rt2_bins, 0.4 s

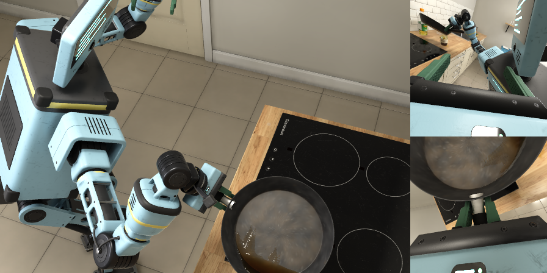R 362 -623 226, 57 -20 -80, -78 -43 -45, 25. L 416 42 366, -47 -88 -7, -88 46 12, 110. Camera 69 -1307 1438, 21 59 -78, 91 -40 -5

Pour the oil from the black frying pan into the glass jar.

0 126 127 128 129 127 127 254 128 128 128 128 128 128 0
